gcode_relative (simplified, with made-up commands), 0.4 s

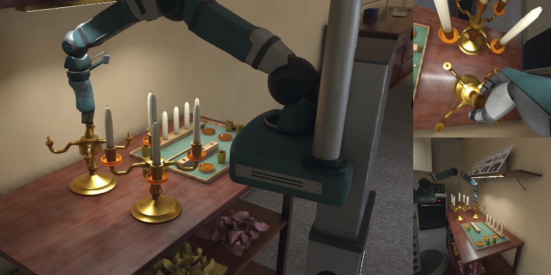R 701 -37 1006, 41 -44 -80, -54 59 -60, 30, tips 16 16 124, 15 78 125, 6 44 74. Base. Camera -178 981 1503, 38 -83 -40, -90 -43 2

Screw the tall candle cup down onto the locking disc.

G91 G1 X0.1 Y-0.2 Z0.2 A-0.1 B0.4 C6.5 S23.6
M100 (thumb) -0.6 1.6 0.1
M100 (index) 0.0 -6.3 0.0
